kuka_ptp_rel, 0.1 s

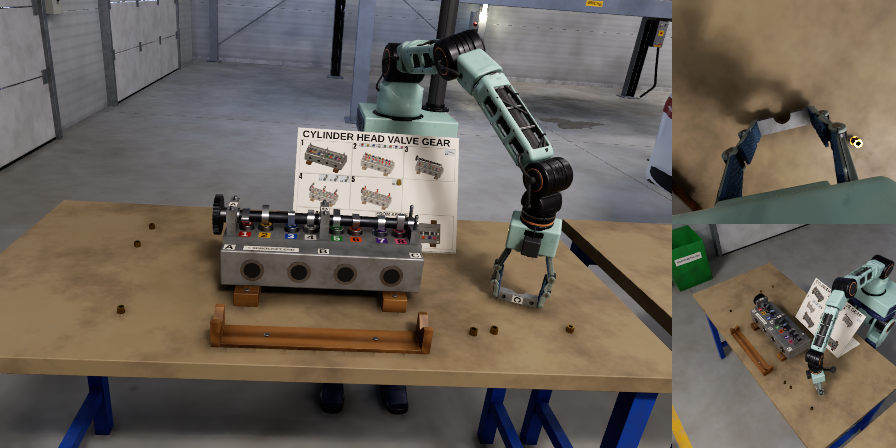R joints -7 75 20 55 -16 60 48, 613 199 825, -15 7 -99, 43 91 0, 79. Torso joints 447. Base. Camera 1587 -290 1387, -92 8 -39, 5 100 7

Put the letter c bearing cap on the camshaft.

PTP_REL {A1 -0.69, A2 -2.26, A3 -1.26, A4 4.03, A5 -0.59, A6 -3.75, A7 2.74}
GRIP(55.5)
